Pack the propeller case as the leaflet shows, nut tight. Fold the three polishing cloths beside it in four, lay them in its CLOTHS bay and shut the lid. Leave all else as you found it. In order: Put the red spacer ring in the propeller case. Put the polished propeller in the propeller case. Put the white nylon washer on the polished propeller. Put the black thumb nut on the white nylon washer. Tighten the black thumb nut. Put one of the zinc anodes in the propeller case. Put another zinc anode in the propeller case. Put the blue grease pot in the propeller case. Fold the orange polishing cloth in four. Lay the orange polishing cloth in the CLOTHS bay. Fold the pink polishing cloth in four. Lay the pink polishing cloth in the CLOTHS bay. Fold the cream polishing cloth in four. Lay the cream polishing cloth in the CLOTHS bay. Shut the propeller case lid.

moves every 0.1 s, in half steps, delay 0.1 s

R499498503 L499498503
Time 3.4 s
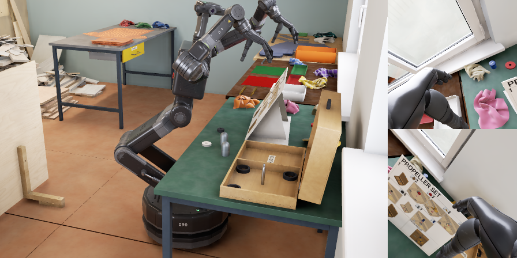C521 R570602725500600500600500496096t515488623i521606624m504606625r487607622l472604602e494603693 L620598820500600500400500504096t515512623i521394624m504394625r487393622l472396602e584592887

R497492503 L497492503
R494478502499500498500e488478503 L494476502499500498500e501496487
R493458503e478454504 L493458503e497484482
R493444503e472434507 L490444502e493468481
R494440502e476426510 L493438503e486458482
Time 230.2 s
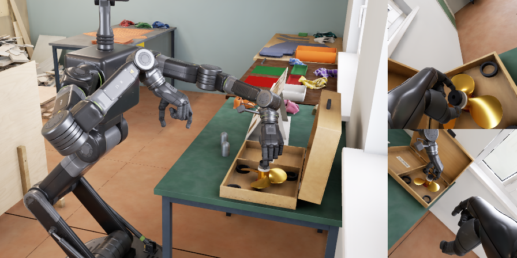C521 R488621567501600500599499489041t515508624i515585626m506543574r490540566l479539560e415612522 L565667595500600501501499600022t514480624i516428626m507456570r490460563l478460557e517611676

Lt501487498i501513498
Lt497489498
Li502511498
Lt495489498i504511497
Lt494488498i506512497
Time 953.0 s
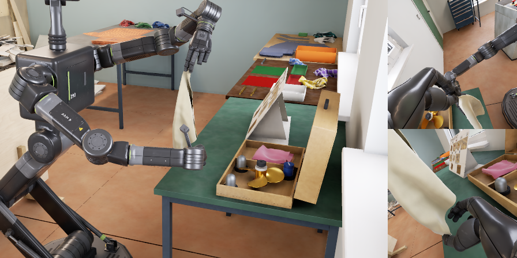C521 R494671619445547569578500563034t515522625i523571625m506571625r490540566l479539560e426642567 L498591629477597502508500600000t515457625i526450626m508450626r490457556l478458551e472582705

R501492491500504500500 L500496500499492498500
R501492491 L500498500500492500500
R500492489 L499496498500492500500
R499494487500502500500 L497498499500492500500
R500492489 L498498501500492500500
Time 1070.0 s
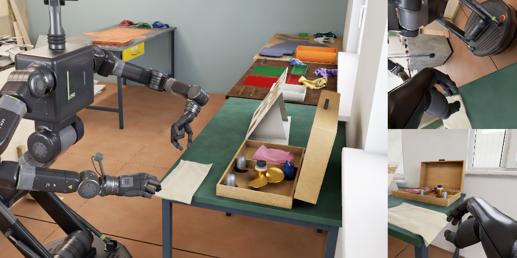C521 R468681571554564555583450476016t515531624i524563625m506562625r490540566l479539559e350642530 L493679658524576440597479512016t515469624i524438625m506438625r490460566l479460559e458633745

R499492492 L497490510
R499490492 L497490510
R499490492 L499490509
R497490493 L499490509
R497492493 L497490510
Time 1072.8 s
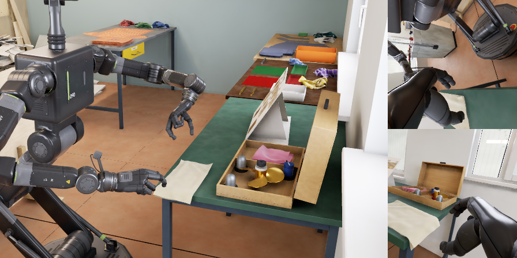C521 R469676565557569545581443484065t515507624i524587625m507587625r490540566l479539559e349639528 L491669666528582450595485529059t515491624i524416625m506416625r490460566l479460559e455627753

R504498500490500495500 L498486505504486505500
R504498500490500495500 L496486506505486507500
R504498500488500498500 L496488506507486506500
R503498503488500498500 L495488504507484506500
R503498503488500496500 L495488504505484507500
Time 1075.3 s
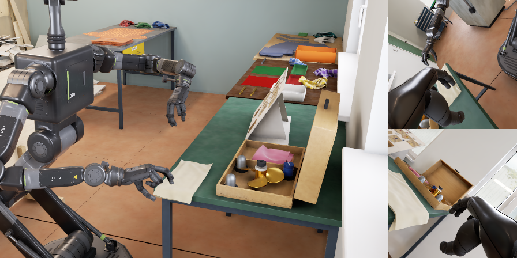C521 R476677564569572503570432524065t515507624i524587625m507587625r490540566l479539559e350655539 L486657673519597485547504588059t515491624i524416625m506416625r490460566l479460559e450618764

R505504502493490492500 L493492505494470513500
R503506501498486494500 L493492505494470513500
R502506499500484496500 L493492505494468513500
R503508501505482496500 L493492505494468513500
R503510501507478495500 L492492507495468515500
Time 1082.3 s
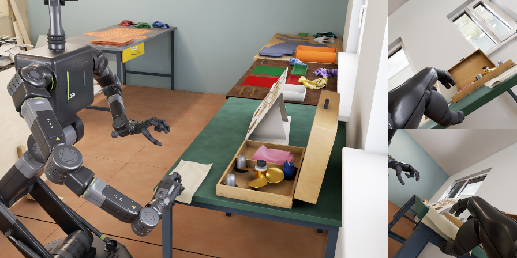C521 R486692586541549577516413547065t515507624i524587625m507587625r490540566l479539559e404648547 L470679681579547461457588521060t515491624i524416625m506416625r490460566l479460559e399648774

R501496508
R500494506
R501492504
R501490502
R499492496
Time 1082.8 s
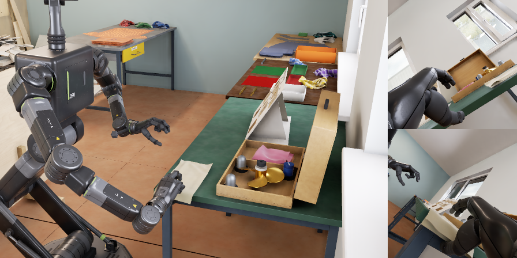C521 R487691588540549577516413547065t515507624i524587625m507587625r490540566l479539559e403648547 L470679681579547461457588521060t515491624i524416625m506416625r490460566l479460559e399648774

R497494493
R498496490
R499494492
R500492494
R499490496
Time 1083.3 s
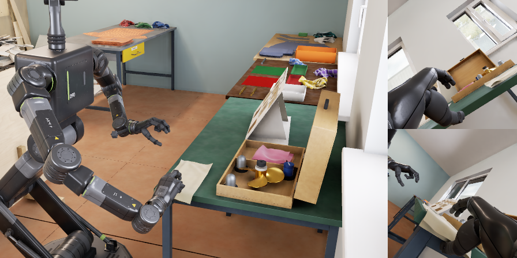C521 R486689587540549577516413547065t515507624i524587625m507587625r490540566l479539559e403647545 L470679681579547461457588521060t515491624i524416625m506416625r490460566l479460559e399648774

R499488498
R499488498
R499488498
R499490498
R499488498
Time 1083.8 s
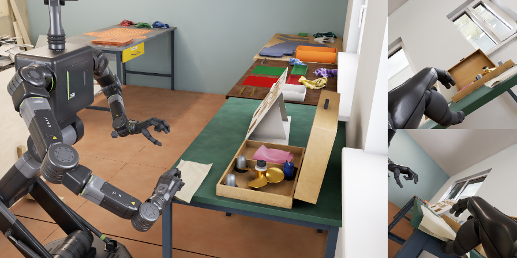C521 R486687586540549577516413547065t515507624i524587625m507587625r490540566l479539559e401646544 L470679681579547461457588521060t515491624i524416625m506416625r490460566l479460559e399648774

R499488498
R499488498
R499488498
R499488498
R501488497
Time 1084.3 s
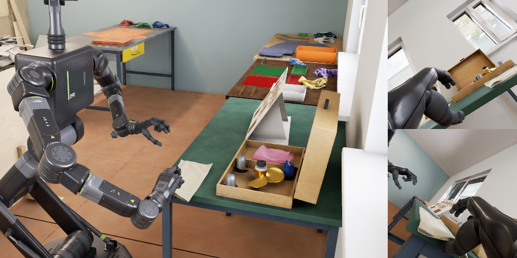C521 R486684586540549577516413547065t515507624i524587625m507587625r490540566l479539559e400645542 L470679681579547461457588521060t515491624i524416625m506416625r490460566l479460559e399648774

R500490500
R500490500
R500492500
R500492500
R500494500
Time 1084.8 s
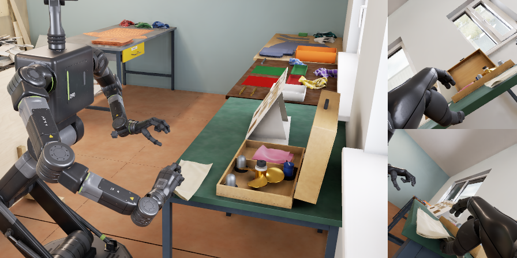C521 R486682585540549577516413547065t515507624i524587625m507587625r490540566l479539559e400643541 L470679681579547461457588521060t515491624i524416625m506416625r490460566l479460559e399648774

hold
hold
hold
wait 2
R499502498t500503500i500497500m500497500
Rt500505500i500498500m500498500
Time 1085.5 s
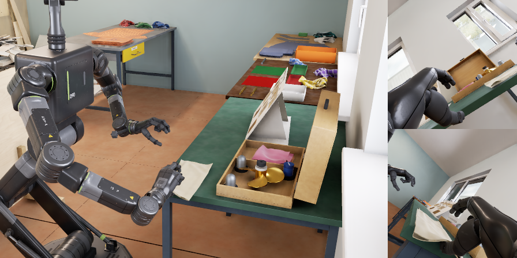C521 R486681585540549577516413547065t515507624i524587625m507587625r490540566l479539559e399643540 L470679681579547461457588521060t515491624i524416625m506416625r490460566l479460559e399648774

R499502496t501510500i500496500m500496500r500501498l500500499
R499502496500502500500t500505500i500496500m500496500r501500500l500500501
Rt500504500i500495500m500495500
R499502498t500503500i500495500m500495500r500500501
R499500498i500495500m500495500
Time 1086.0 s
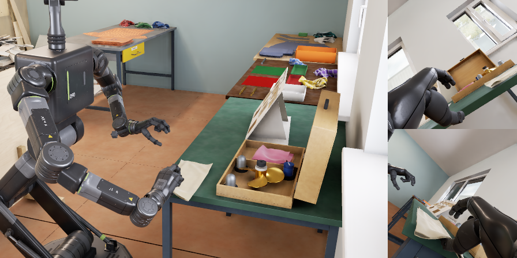C521 R486682585541549577516413547051t515515624i524581625m506581625r491540566l479539560e399644540 L470679681579547461457588521060t515491624i524416625m506416625r490460566l479460559e399648774

R499502496t500503500i500495500m500495500
Rt500504500i500495500m500495500
R499502498i500495500m500496500
R499502498t500504500i500495500m500496500
Rt500504500i500495500m500496500
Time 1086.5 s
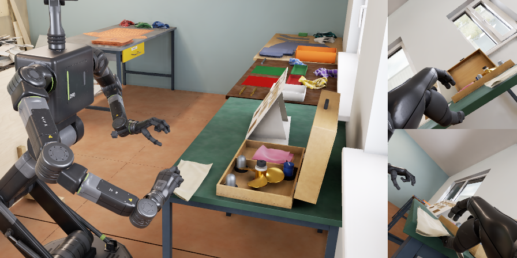C521 R485683584541549577516413547039t515520624i523573625m506574625r490540566l479539560e399644540 L470679681579547461457588521060t515491624i524416625m506416625r490460566l479460559e399648774

R499500498t500504500i500495500m500496500
R499500498t500504500i500495500m500496500
R499502498t500504500i500496500m500496500
R499502498t500504500i500495500m500496500
Rt500504500i500496500m500496500
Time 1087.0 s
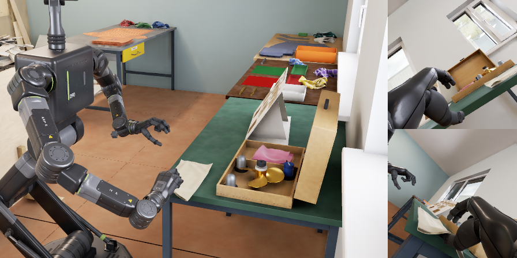C521 R485683583541549577516413547027t516525624i523566625m506567625r490540566l479539560e399644541 L470679681579547461457588521060t515491624i524416625m506416625r490460566l479460559e399648774

R499500498t499504500i500495500m500496500
R499502498t499505500i500496500m500496500
R499504498t500505500i500495500m500496500
R499504498t500505500i500496500m500496500
R499504498t500505500i500495500m500495500
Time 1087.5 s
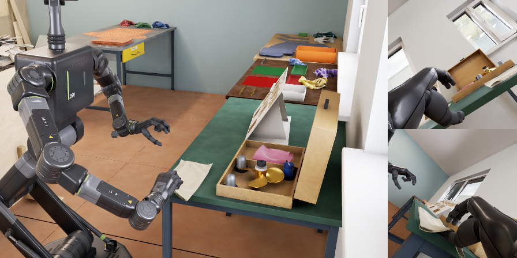C521 R485684583541549577516413547014t515532624i524559626m506561625r490540566l479539560e399644541 L470679681579547461457588521060t515491624i524416625m506416625r490460566l479460559e399648774

R500504500t500505500i500494500m500495500
Rt500505500i500494500m500495500
Rt500505500i500494500m500495500
Rt500505500i500494499m500495500
Rt500505500i500495499m500495500
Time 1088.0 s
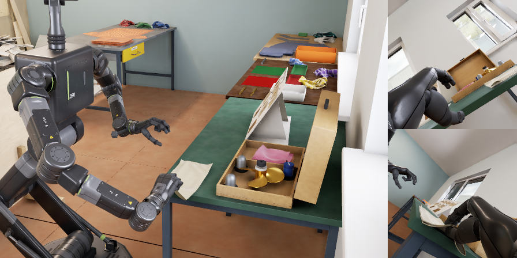C521 R485685583541549577516413547000t515538625i524552626m506554625r490540566l479539560e399645541 L470679681579547461457588521060t515491624i524416625m506416625r490460566l479460559e399648774

Rt500507500m500495500
Rt500508499m500494500
Rt501508497i498496498m499497498l500500499
Rt501514495i497492497m499493496r500500498l500500498
Rt502520493i496490496m499491495r500500497l501500497
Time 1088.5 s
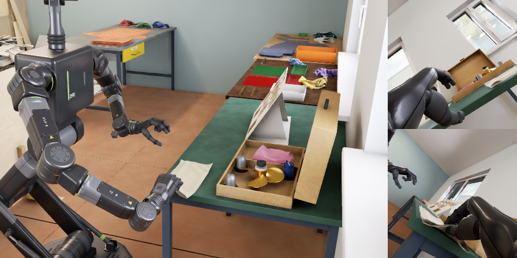C521 R485685583541549577516413547000t514539626i525550626m506552626r490540566l479539560e400645541 L470679681579547461457588521060t515491624i524416625m506416625r490460566l479460559e399648774

Rt502520493
Rr500500497l501500497
Rr500500497
R501496502498498501500l500500498
R502492506494498502500r500500497l500500498
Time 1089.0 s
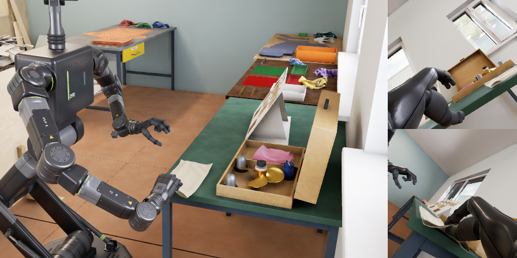C521 R485685583541549577516413547000t514539626i524550626m507551626r490540561l479540555e400645541 L470679681579547461457588521060t515491624i524416625m506416625r490460566l479460559e399648774

R505490507491498504500l500500498
R503490507491500504500r500501497l500501498
R503488507491500504500l500501498
R503488507493500505500r500501498l500501498
R504488509493498505500r500501498
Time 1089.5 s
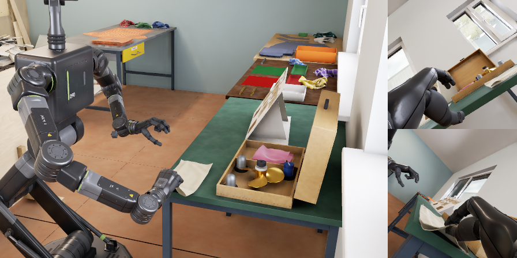C521 R486683585539556573518417553000t514539626i524550626m507551626r490541558l479541552e399642539 L470679681579547461457588521060t515491624i524416625m506416625r490460566l479460559e399648774

R503490507491498504500l500501499
R504488509491498504500r499501499e501476487
R503488507491500504500m498491495r499502499
R503488507493500503500
R503488507493500503500
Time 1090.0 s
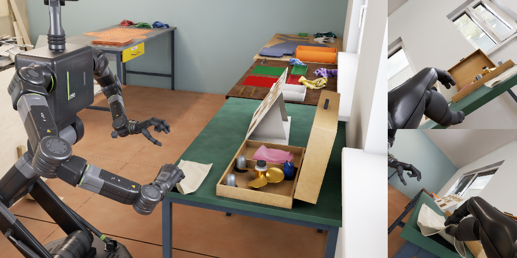C521 R486681587536562569520422559000t514539626i524550626m507551626r490542556l478542551e399637536 L470679681579547461457588521060t515491624i524416625m506416625r490460566l479460559e399649774

R504490509491498504500
R504488509491498504500
R504488509491498504500
R504488509493500503500
R504488509493500503500
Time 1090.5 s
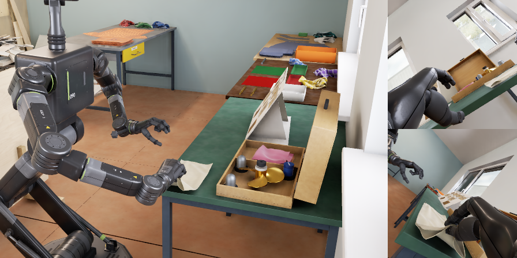C521 R487679589533568565522427565000t514539626i524550626m506551626r490543556l478542551e399633534 L470679681579547461457588521060t515491624i524416625m506416625r490460566l479460559e399649774

R503490507491500504500
R504490509491498506500
R504490509491498506500
R504488511493498503500
R504490509493500503500
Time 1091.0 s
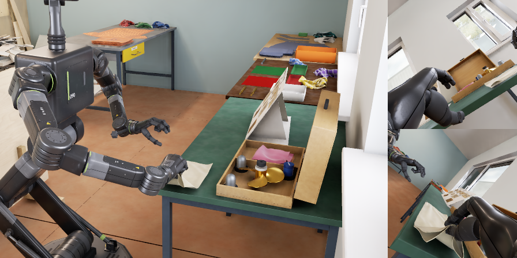C521 R488677591530574561524433570000t514539626i524550626m506551626r490543556l478542551e401629533 L470679681579547461457588521060t515491624i524416625m506416625r490460566l479460559e399649774

R504490509493500503500
R504488509491500504500
R504488511491500504500
R503490512493500503500
R502490510493498503500
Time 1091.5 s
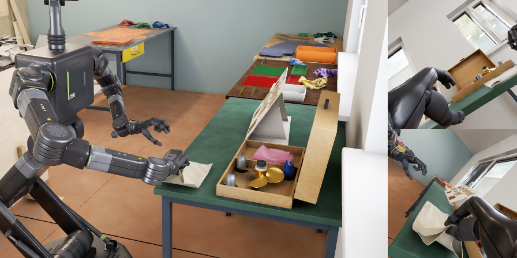C521 R489674593528579554526439575000t514539626i524550626m506551626r490543556l478542551e402625532 L470679681579547461457588521060t515491624i524416625m506416625r490460566l479460559e399649774

R504492509491498506500
R504490511491500506500
R504490511493500503500
R504490509493500503500
R504490511491498504500
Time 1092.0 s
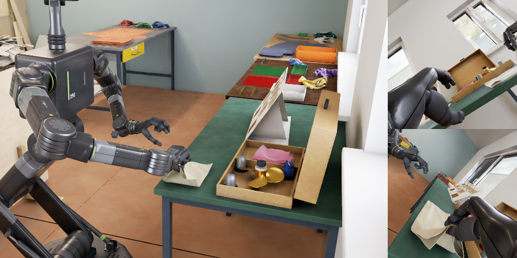C521 R490672596525584549527445579000t514539626i524550626m506551626r490543556l478542551e404621532 L470679681579547461457588521060t515491624i524416625m506416625r490460566l479460559e399649774

R503490512491498504500
R504490511491500504500
R504492509491500504500
R504492511491500504500
R503492512491500504500
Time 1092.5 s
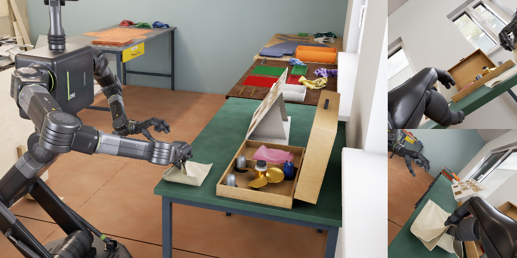C521 R491671598521588542528453584000t514539626i524550626m506551626r490543556l478542551e407616533 L470679681579547461457588521060t515491624i524416625m506416625r490460566l479460559e399649774

R504490511493500503500
R504492511491498504500
R504492511491500506500
R505492513491500506500
R503494512491500504500
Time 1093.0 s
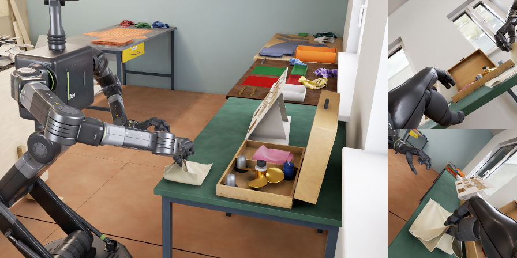C521 R491669601518591536529460587000t514539626i524550626m506551626r490543556l478542551e411611535 L470679681579547461457588521060t515491624i524416625m506416625r490460566l479460559e399649774

R503494512491500504500
R504492511491500504500
R505492513491500504500
R504492511491498504500
R504494511491500504500
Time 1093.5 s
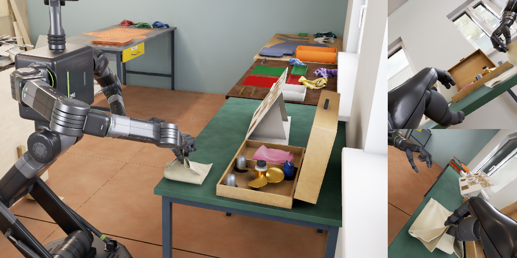C521 R493668604515595528531469590000t514539626i524550626m506551626r490543556l478542551e414606537 L470679681579547461457588521060t515491624i524416625m506416625r490460566l479460559e399649774

R504492511491500504500
R504494511489500504500
R503492512491500504500
R503494512491500504500
R504494511491500504500
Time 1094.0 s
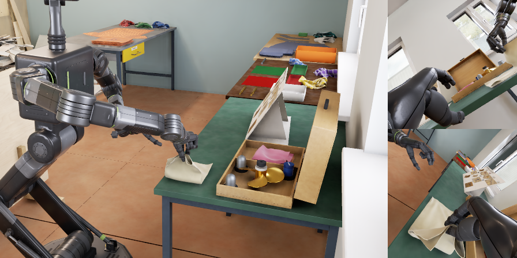C521 R494667606511597520531477592000t514539626i524550626m506551626r490543556l478542551e418600540 L470679681579547461457588521060t515491624i524416625m506416625r490460566l479460559e399649774

R505496513489498504500
R505496513491500504500
R503498514491500504500
R504498511491500504500
R504498511489500504500
